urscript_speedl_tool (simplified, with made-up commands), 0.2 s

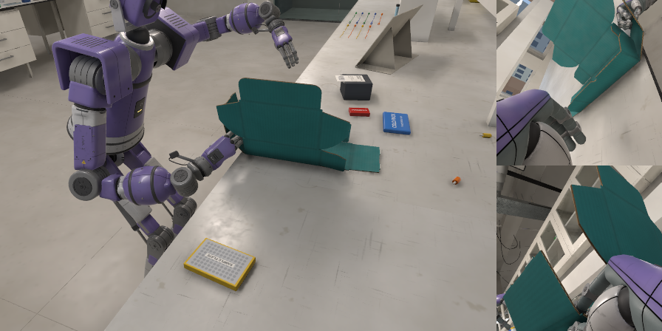R -62 521 973, 37 5 93, 71 -65 -25, 0, tips 14 39 124, 22 50 124, 2 52 125, -12 53 118. L 151 410 1347, 41 91 -12, -6 16 99, 40, tips 15 -19 124, 21 -74 125, 4 -74 125, -12 -75 122. Base. Camera 1479, -1 55 83, 100 2 0

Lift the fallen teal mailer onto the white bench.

right: speedl(in_tool([0.000, 0.000, 0.000, 0.00, 0.00, 0.00]), a=5)
right: rq_move(255)
right: set_thumb([0.005, 0.000, 0.000])
right: set_index([0.000, 0.000, 0.000])
right: set_middle([0.004, -0.005, -0.002])
right: set_ring([0.000, 0.000, 0.000])
left: speedl(in_tool([0.020, -0.004, 0.064, 0.30, -0.01, -0.23]), a=5)
left: rq_move(151)
left: set_thumb([0.000, 0.000, 0.000])
left: set_index([0.000, 0.000, 0.000])
left: set_middle([0.000, 0.000, 0.000])
left: set_ring([0.000, 0.000, 0.000])
set_base([0.000, 0.000, 0.00])
